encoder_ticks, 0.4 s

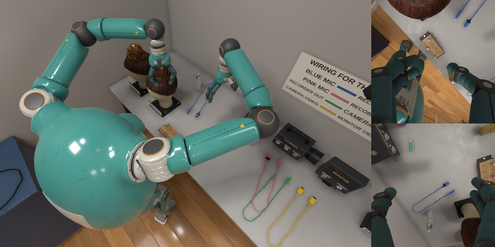R joints 86 72 -60 96 97 -99 -96, 478 -292 286, 0 0 -100, -77 64 0, 122, tips 0 -70 145, 12 69 146, -12 70 146. L joints 111 35 -72 89 -67 93 17, 398 -33 331, -12 -6 -99, 46 -89 0, 45, tips 0 32 146, 12 -30 147, -12 -30 147. Torso joints 479. Base. Camera -121 -422 948, 48 27 -84, 43 -90 -4
3029,2870,1367,3143,3155,923,955,122,0,-70,145,12,69,146,-12,70,146,3311,2443,1232,3056,1286,3107,2240,45,0,32,146,12,-30,147,-12,-30,147,479,0,0,2048

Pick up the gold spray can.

3029,2870,1367,3143,3156,923,955,122,0,-70,145,12,69,146,-12,70,147,3225,2335,1240,2981,1332,3041,2231,56,0,37,146,12,-36,147,-12,-36,146,479,0,0,2048
